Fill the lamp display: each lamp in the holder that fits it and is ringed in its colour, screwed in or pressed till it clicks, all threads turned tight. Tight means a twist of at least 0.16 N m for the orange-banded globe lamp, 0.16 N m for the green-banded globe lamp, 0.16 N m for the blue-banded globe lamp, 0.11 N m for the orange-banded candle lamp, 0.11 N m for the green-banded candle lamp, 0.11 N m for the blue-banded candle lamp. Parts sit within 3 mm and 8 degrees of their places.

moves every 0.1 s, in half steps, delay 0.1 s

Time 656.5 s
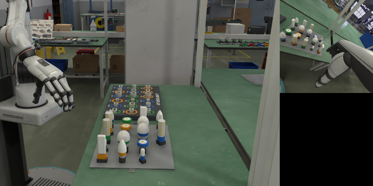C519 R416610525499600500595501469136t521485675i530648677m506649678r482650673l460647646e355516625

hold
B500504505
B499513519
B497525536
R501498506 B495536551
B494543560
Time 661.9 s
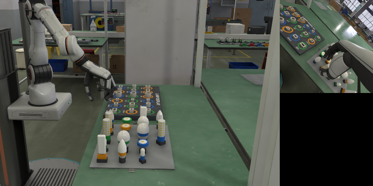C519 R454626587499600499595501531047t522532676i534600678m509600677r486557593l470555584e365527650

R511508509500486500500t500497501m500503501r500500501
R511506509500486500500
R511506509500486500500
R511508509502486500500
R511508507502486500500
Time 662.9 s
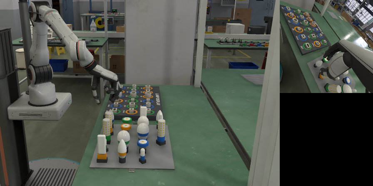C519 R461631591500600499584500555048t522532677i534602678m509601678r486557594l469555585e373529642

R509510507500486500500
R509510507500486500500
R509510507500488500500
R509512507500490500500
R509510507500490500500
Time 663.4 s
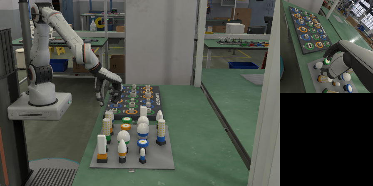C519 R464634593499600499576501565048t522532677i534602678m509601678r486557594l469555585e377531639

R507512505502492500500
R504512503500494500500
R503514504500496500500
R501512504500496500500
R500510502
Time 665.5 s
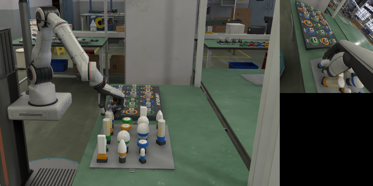C519 R466653594499600500571501571030t521539677i534590678m509591678r486557594l469555585e385535631

Rt501509498i499498499m500494499r500500498l501500498
Rt502511498i499497499r500500496l501501496
R500498500t502512497i499496498m499495498r500500496
R500486500i499495499m499494498r500500496l501501496
R500468502r500500496l501501497
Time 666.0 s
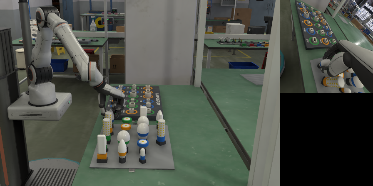C519 R466653594499600500571501571027t522541676i533590678m509590678r486557590l470556581e385535631

R508446515500494498500t500511498r500501496l501501497
R522432531500484500500i499494498r500501496l500501497
R539440551500474502500t500512497i499493498m500493497r500501496l500501497
R553456566500468500500t501514496r500501496l500501497
R558474575502464500500t501515496m500493497r500501496l500501497
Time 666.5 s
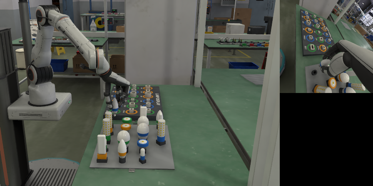C519 R472639602500600499560501580027t521541677i533590678m509589678r486558584l469558575e384533635

R559484579502464500500l500501497
R559490577502464500500r499502498
R561490579502462500500
R561492579502462500500
R561492579502462500500
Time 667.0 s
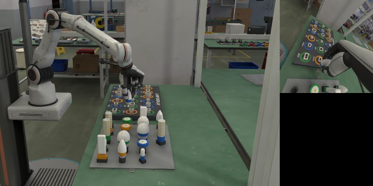C519 R490635625499600499525501597027t521542676i533590678m509589678r486560580l469560572e399539637

R558492575500464500500
R559492577502464498500
R559494577502464498500
R558498575502464500500
R554508572500466500500
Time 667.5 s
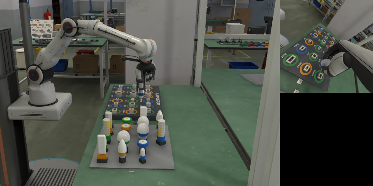C519 R505634644500600499494501600027t521542676i533590678m509589678r486560580l469559572e413548640

R549520564500470500500
R532526544502480498500
R517530520502490498500
R505520505502496498500
hold
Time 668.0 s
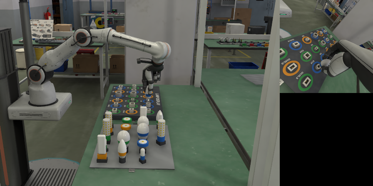C519 R515640656499600499474501597027t521542676i533590678m509589678r486560580l469559572e428561645

hold
hold
hold
hold
R496498499
R496496499
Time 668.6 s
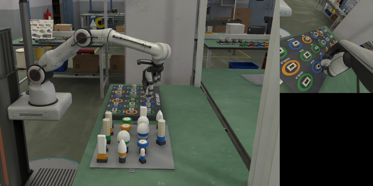C519 R515641656500600500474500597027t521542676i533590678m509589678r486560580l469559572e428561645

hold
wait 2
R498500498t500514497i499493498r500501499
R498504498500500502500
R498508500502500502500
R498510500
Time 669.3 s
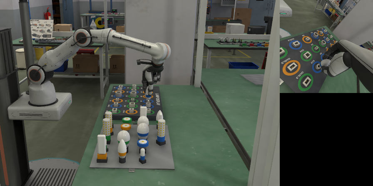C519 R515641655499600500474500597027t521541677i533590678m509589678r486561579l469560572e428561645

R498510498
R498510500
R498508500
R498508500
R498510498
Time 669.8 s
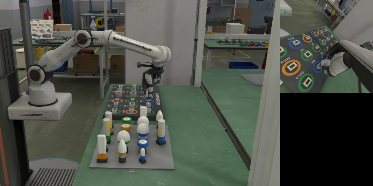C519 R515644656499600501474499597027t521541677i533590678m509589678r486561579l469559572e429562644

R498510500
R498506500
hold
hold
R498500500498508500500
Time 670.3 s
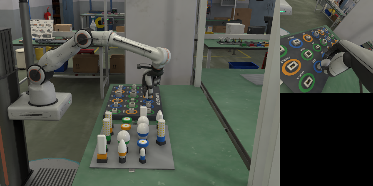C519 R514646656499600501474499597027t521542677i533590678m509590678r486561579l469559572e429563644

R498500500498518498500
R498500500500530498500
R498500498500542498500
R498500498500562498500
R498500500500578498500
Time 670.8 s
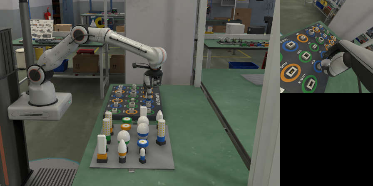C519 R514646656499600499496501600027t521542677i533590678m509590678r486561579l469559572e423556644

R498500498500586498500
R498500498500588498500
R496500499499588496500
R496500499499582496500
R496500499497574496500
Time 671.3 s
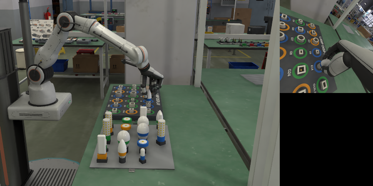C519 R514646656498600500573501569027t520542677i533590678m509590678r486561579l469559572e401538650

R496500501497564496500
R496500499498554498500
R496500499498546498500
R498500498498542498500t501512497
R498500498498538500500
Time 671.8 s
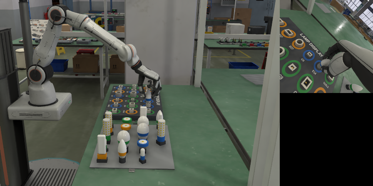C519 R514646656499600500597501525027t521542677i533590678m509590678r486561579l469559572e393533654

R498500500498532500500
R498500500498530500500
R496500501498530500500
R496500499498530500500
R498500498498532500500
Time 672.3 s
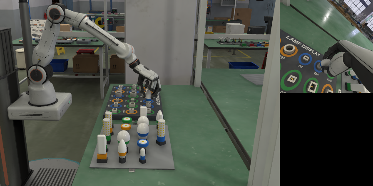C519 R514646656499600500600501490027t521542677i533590678m509590678r486561579l469559572e390532657

R498500498500536500500
R496500501500540500500
R496502501498548502500
R498500498498556502500
R498500498498570500500
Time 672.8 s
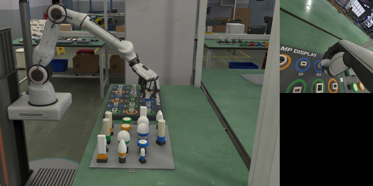C519 R515646656499600500591501458027t520542677i533590678m509590678r486561579l469559572e391533660

R498500498498588500500
R498500500498596502500
R498500500498596502500
R498500500498588502500
R496500501500570502500t502513497
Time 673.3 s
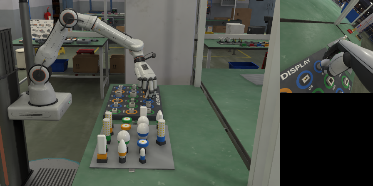C519 R515646656501600500534500406027t521541677i533589678m509589678r486561579l469559572e405540667

R496500501501544504500
hold
hold
R498500500500498500500t501512497i499494498m500494498
R498500500500494500500t500505499i500497499m500497499
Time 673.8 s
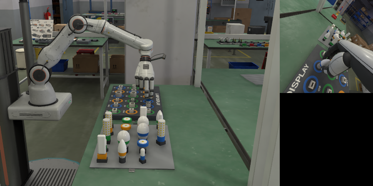C519 R515646656500600499500499400027t521541677i533589678m509589678r486561579l469559572e414547670

R498500500500492500500t500499500i500501500m500501500
R498500498500492500500m500501500
R498500498500488500500t500498500i500502500m500502500
R498500500500482500500t500498500i500502500m500502500
R498498500500468500500t500496500i500504500m500504500
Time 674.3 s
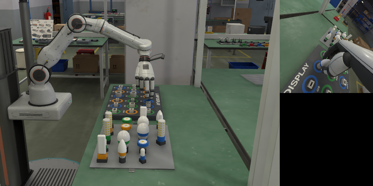C519 R515646656499600499510499400031t521539677i534592678m509591678r486561579l469559572e411545669

R498496498500452500500i500504500m500505500r500498506l501498505
R497496496502432500500t500498500r500498505l500498505
R498498498502416500500r500498509l501497508
R496496499502408498500t500501500l500499505
R496496499502410498500r500499507l500500504
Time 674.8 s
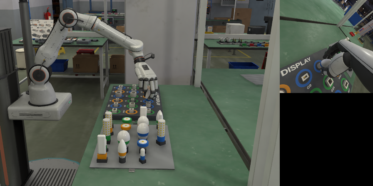C519 R515647656498600499557500418039t521536677i534596678m509597678r486558586l469557578e401537665

R498496498502422498500r500499504l501500502
R498496498502436498500r500500503l501500502
R497494496502450498500r500500502l501500502
R499494496502458498500r500500501l500500502
R499498496504466497500l500499501
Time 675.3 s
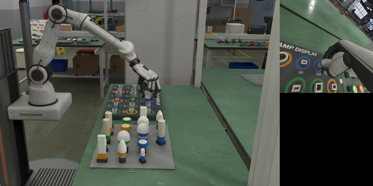C519 R514647656498600498596501472039t521536677i534596678m509597678r486557593l470556583e391532659

R500498498504468497500
R499496496502470498500
R498496498502472500500l501500501
R498498498502470500500
R500498498502468500500
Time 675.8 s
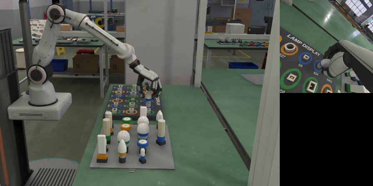C519 R514647656499600499600501501039t521536677i534596678m509597678r486557594l469555584e391532656

R500498498502466500500
R498498500502462500500
R498496500502454500500
R500496500502448500500
R500498498502440500500
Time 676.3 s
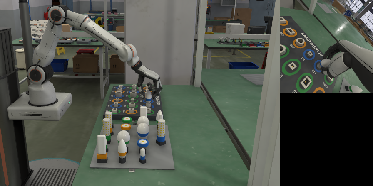C519 R514647656499600498593501536039t521536677i534596678m509597678r486557594l470555585e394534653

R498500498502430502500
R498498498502420502500
R500498498502414502500
R500500498502408502500
R498502498503412504500
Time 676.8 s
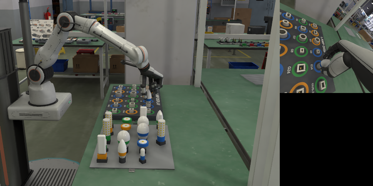C519 R515646656501600498548501587039t521536677i534596678m509597678r486557594l470555585e409543647

R496500499501420504500
R498500498501432504500
R498500498501452506500
R498500498501476506500
hold
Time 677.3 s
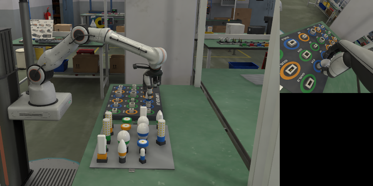C519 R515647656501600500483500599039t521536677i534596678m509597678r486557594l470555585e426559644

hold
hold
R498500500
hold
R498500500
hold
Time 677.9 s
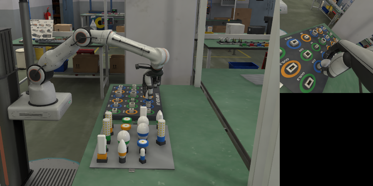C519 R515647656499600500480500598039t521536677i534596678m509597678r486557594l470555585e427561644

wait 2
R498498500500504498500t500505500i500496500m500495500
R498498500500508498500t500506500i500495500
R496498501500510500500t500506500i500495500m500495500
R498498500500510500500t500500499i500495500m500495500
R498498500500510500500i500495500m500495500
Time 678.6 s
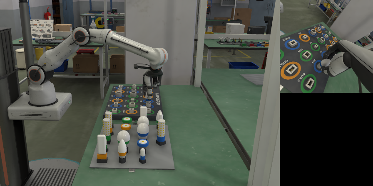C519 R515647656499600500486500599030t520540677i534591678m509591678r486557594l470555585e426559644

R498498500500514500500t501505499i500499499m500499499
R498498498500522500500t502512498i499498499m500498498r500500497l500500498
R498498498500532498500t502517497i499496499m500496498r500500496l501500496
R498498500500554498500t502516496i499494498m500494497r500500496
R498498500500576498500r500500496l501501496
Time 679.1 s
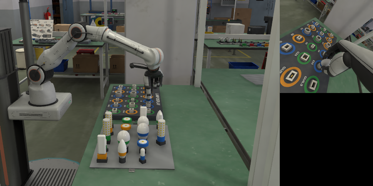C519 R515647656499600499508501600027t521542677i534590678m509590678r486557591l470556582e422554644

R496498501500588498500m500494498r500500496l501501496
R496498501500594498500r500500496
R496498503499588496500r500501496l500501497
R496496503499582496500r500501496l500501497
R498498502497570496500
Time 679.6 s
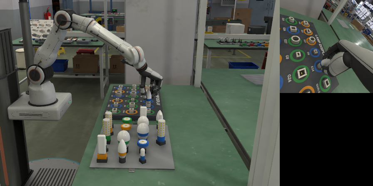C519 R514647656498600500578501563027t520542676i534590678m509591678r486558584l470557576e403539649

R498498502498560498500t502514497r499501497l500501497
R498498500498550498500
R498498500498544498500r499502498l500501498
R498498502498538498500
R498498502498534498500
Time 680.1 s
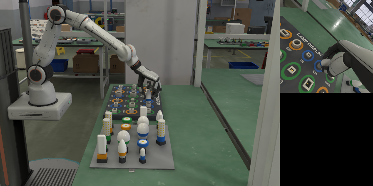C519 R514647656499600500599501517027t521542677i534590678m509591678r486559581l469559573e393533654

R498498500498530498500r500502499
R498498500498528500500
R498498500498530500500
R498498500498530500500
R498498500498532500500
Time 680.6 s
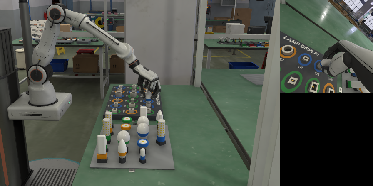C519 R514647656499600500599501487027t520543677i534590678m509591678r486561580l469559572e390532657

R498498500498536500500
R498498500498544500500
R500498500498552500500
R500498500498562500500
R500498500498578500500
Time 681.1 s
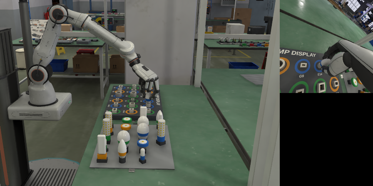C519 R514647656499600500586501449027t520543677i534591678m509591678r486561580l469559572e392533661

R500498500498590500500
R500498500498594502500
R500498498498592502500
R500498500498580502500
R498498500498558502500
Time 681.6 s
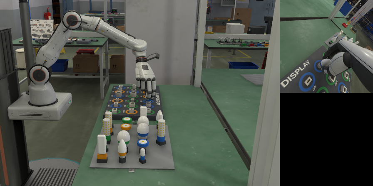C519 R515647656501600500520500402027t520542677i534590678m509591678r486561580l469559572e407541668

R498498498498530502500
hold
Rt503514496i498493498m499493497
hold
Rt502510498i499495499m500495498
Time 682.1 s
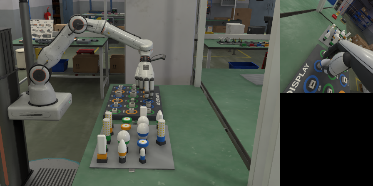C519 R515647656500600499501499400027t521542677i534591678m509591678r486561580l469559572e414547670

R498498498500498500500t500503500i500498500m501499500
R498498498500496500500t499500500i501500500m501501500
R498498498500494500500t499499500i500501500m500502500
R498498498500492500500t499498500i500502500m500502500
R498498498500488500500t500498500i500503500m500503500
